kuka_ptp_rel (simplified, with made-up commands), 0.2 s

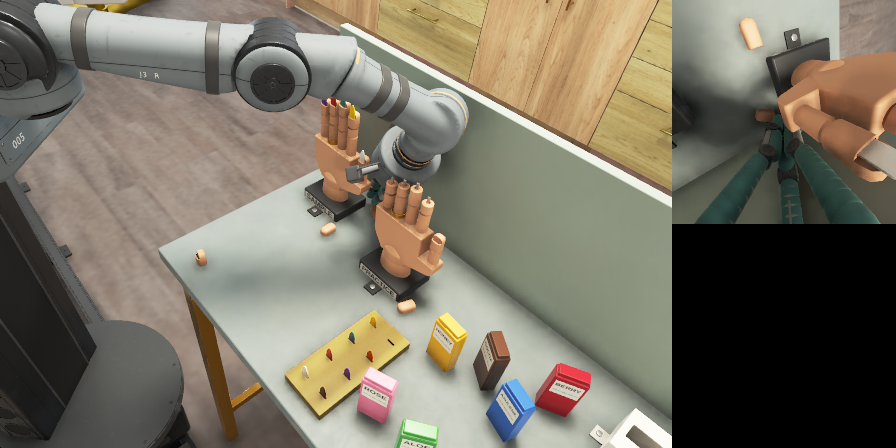R joints 9 -20 89 30 4 85 -98, 648 201 33, -22 43 -88, -91 23 34, 3. Torso joints 829. Base. Camera 625 -529 682, -5 70 -71, 99 11 4

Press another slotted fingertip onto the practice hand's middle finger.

PTP_REL {A1 -1.63, A2 2.08, A3 0.49, A4 -1.44, A5 -1.56, A6 1.15, A7 -0.46}
GRIP(6.5)
